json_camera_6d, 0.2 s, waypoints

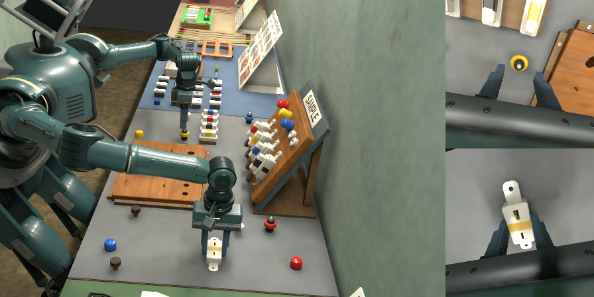R -20 238 1221, -8 88 47, -100 -8 -2, 35. L -129 -90 1721, -8 88 46, -2 46 -89, 48. Base. Camera 1595, 8 -88 -46
{"right": {"position": [-0.020, 0.238, 1.221], "rotation": [-0.020, 0.469, -0.883, -0.997, -0.077, -0.018], "gripper": 0.035}, "left": {"position": [-0.129, -0.090, 1.721], "rotation": [0.996, 0.082, 0.024, -0.017, 0.463, -0.886], "gripper": 0.048}, "base": [0.000, 0.000, 0.000]}

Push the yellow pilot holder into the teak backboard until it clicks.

{"right": {"position": [-0.020, 0.238, 1.221], "rotation": [-0.020, 0.469, -0.883, -0.997, -0.077, -0.018], "gripper": 0.000}, "left": {"position": [-0.128, -0.091, 1.724], "rotation": [0.996, 0.082, 0.024, -0.017, 0.466, -0.885], "gripper": 0.048}, "base": [0.000, 0.000, 0.000]}
